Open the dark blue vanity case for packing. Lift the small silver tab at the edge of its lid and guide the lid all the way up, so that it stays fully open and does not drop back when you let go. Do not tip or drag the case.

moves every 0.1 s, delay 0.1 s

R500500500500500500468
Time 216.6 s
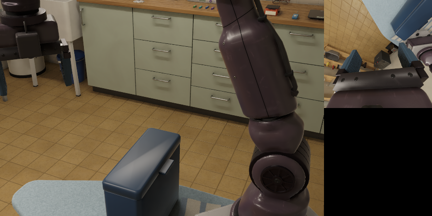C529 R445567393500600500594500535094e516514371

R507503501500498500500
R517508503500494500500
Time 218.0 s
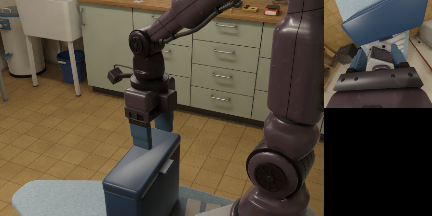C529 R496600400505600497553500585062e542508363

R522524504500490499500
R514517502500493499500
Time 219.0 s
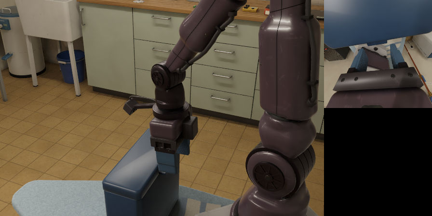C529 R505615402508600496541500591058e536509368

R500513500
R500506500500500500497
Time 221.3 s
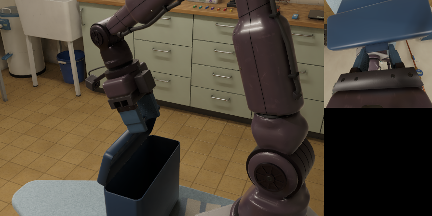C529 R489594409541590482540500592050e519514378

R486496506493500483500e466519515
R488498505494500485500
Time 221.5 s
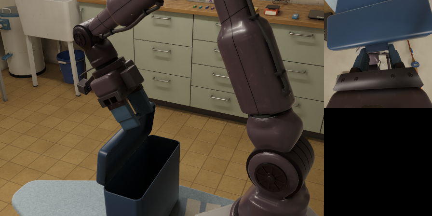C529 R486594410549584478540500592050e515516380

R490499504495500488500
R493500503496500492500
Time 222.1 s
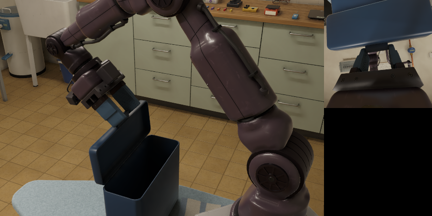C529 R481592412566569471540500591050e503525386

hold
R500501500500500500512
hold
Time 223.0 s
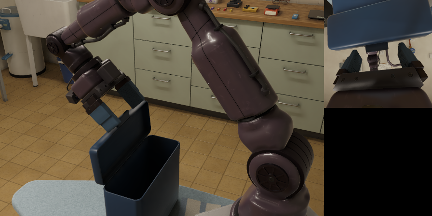C529 R481591412564572472540500592094e504524386

R501467499506500516500
R502463499507500516500
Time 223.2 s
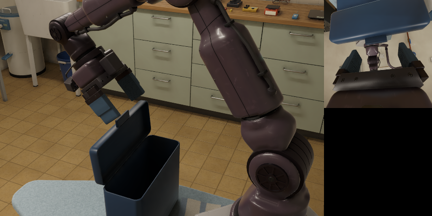C529 R481586412557578475540500592094e509520383

R503464499507500516500
R503472499505500513500
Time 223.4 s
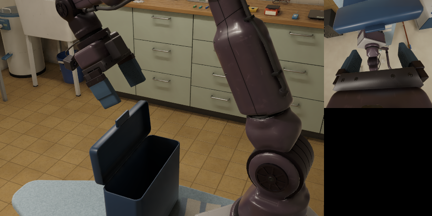C529 R481578412546586480540500592094e517515379

R502481499504500509500
R501491500502500505500
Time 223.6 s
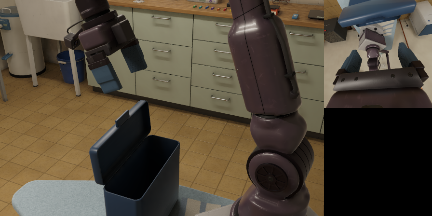C529 R482571412537592484540500592094e523512375

hold
R500500500
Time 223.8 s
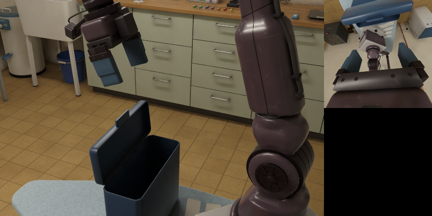C529 R482569412532593485540500592094e525511373

hold
hold
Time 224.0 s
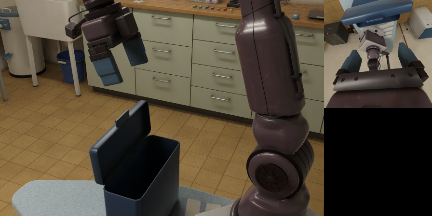C529 R482569412533593485540500592094e525511373

hold
hold
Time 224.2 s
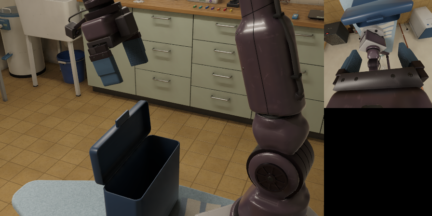C529 R482569411533593485540500592094e525512373

hold
hold
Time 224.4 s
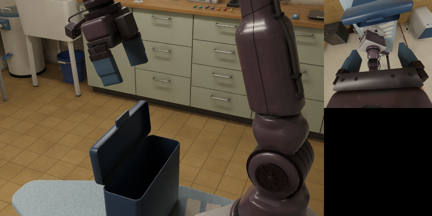C529 R482569411533593485540500592094e525512373

hold
hold
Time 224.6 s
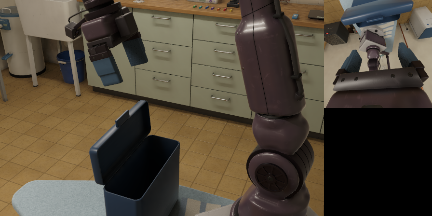C529 R482569411533593485540500592094e525512373

done
